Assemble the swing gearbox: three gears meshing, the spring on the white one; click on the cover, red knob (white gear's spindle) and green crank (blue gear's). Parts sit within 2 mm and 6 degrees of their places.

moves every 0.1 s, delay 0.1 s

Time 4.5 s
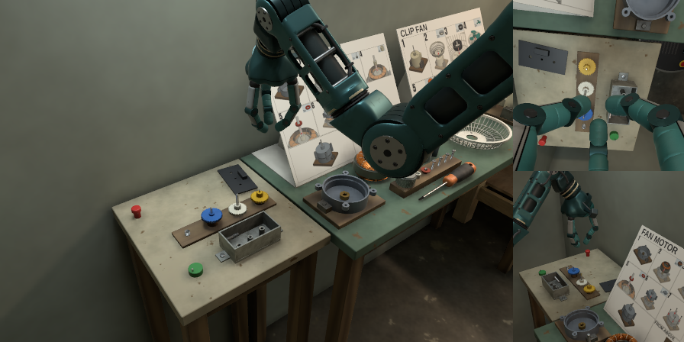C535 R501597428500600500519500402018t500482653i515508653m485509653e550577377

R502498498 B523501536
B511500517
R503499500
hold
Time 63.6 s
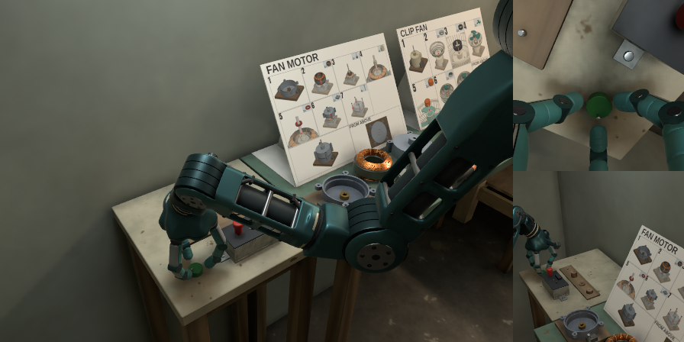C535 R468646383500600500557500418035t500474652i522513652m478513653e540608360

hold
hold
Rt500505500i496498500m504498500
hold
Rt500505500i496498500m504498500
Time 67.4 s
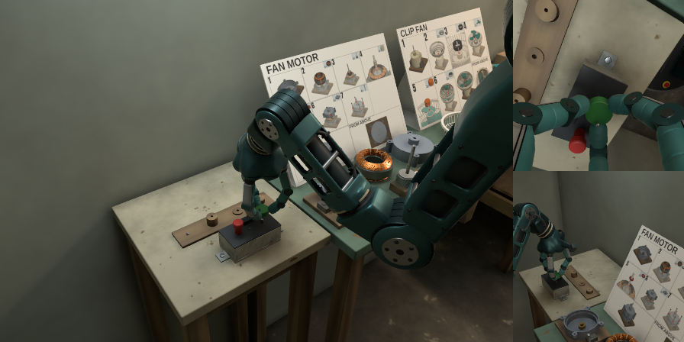C535 R500632404503600500551499414022t500481652i517510652m484510652e555613366

R500511500
R500510500
R500508500
R500506500
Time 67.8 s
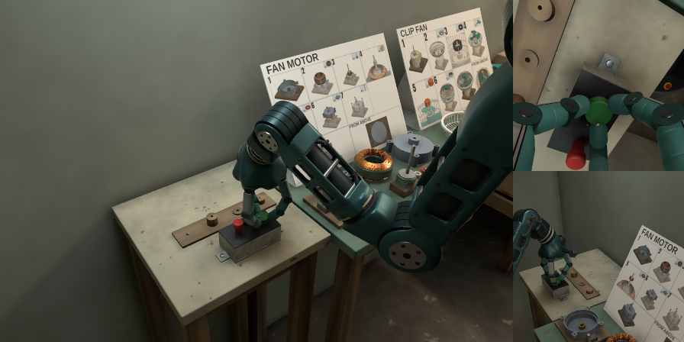C535 R500636404503600500551499414022t500481652i517510652m484510652e557613365

R500505500
hold
hold
R500501500i484489490m515491492
R500500500i484489490
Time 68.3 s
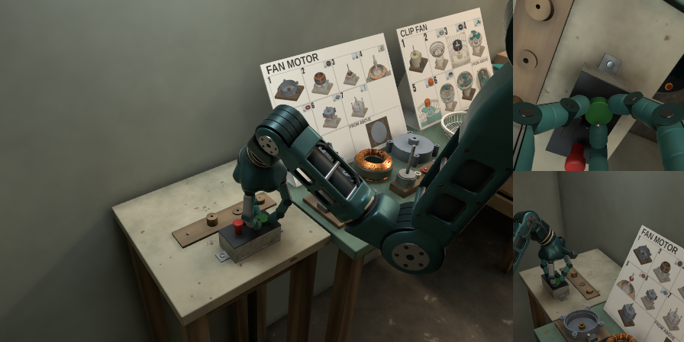C535 R500637404502600501551499414022t500481651i517510652m484509651e558614364

R500498500i484489490
R500497500i484489491
Ri484489491
Ri484489491
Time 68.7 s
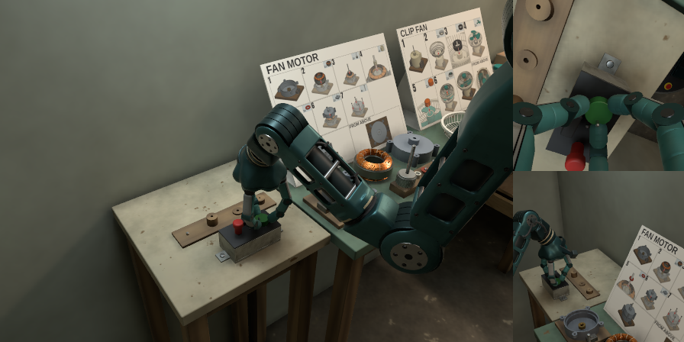C535 R500637404503600500551499414022t500481651i517510652m483510652e558614365

Ri484489491
Ri484489491
Rt500509496i488492493m512493494
Rt500503499i496497498m504498498
Rt500499500i501500500m499500500
Rt500499500
Rt500498500i501501500m499501500
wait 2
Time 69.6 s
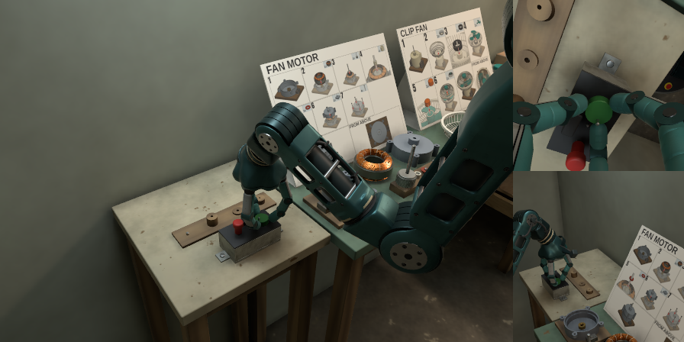C535 R500636404503600500551499414027t500478652i519511652m481511652e558613365

hold
R500499500t500499500i501501500m498501500
R500494500
R500487500t500498500
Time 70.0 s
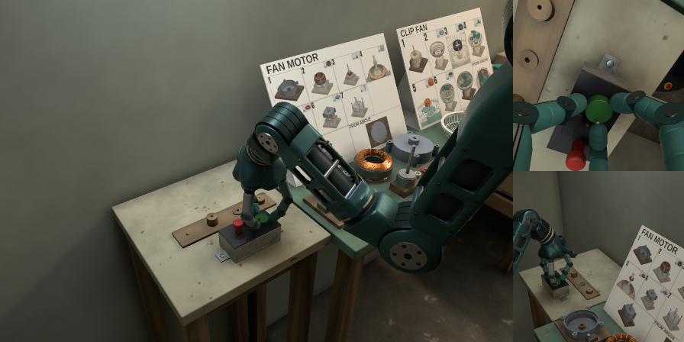C535 R500636404503600500551499414029t500478652i520511652m481511652e558613365

R500477500i501501500
R500469500
R500466500
R500467500
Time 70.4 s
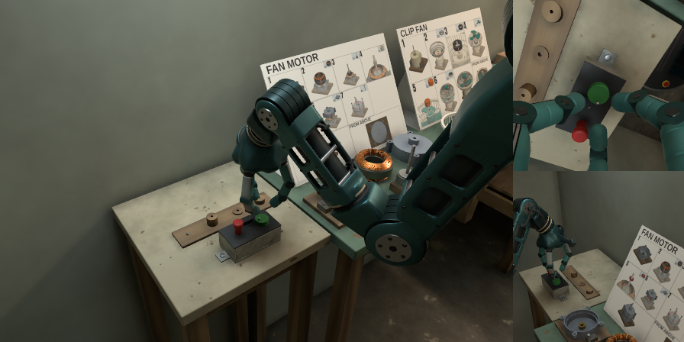C535 R500625404502600501551499414031t500476652i521512652m479512652e552612367

R500474500
R500484500
R500493500
R500497500
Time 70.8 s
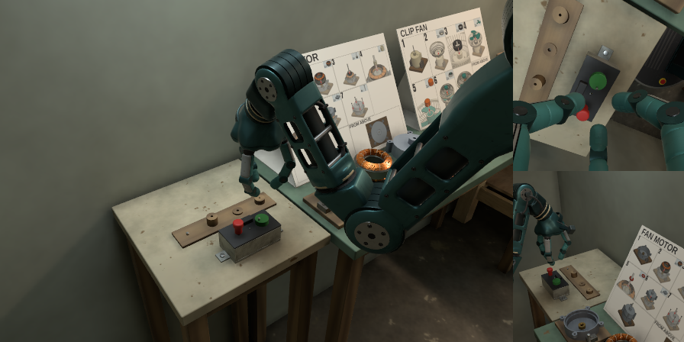C535 R500615404502600501551499414032t500476652i521512652m479512652e545609371

hold
hold
hold
hold
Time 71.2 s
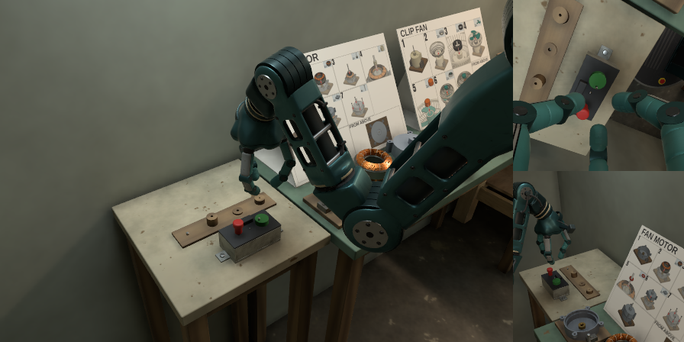C535 R500615404503600500551499414032t500476652i521512652m479512652e544608371

hold
hold
hold
hold
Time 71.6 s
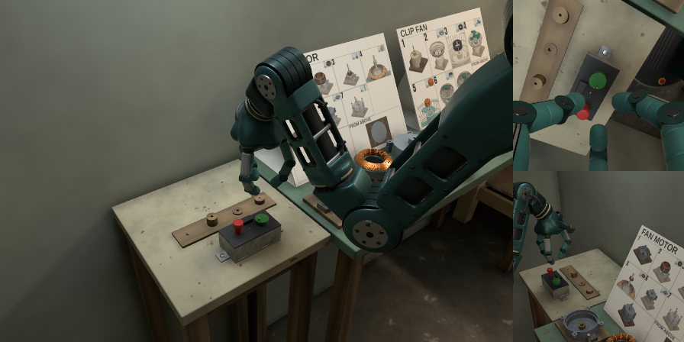C535 R500615404503600500551499414032t500476652i521512652m479512652e544608371

done
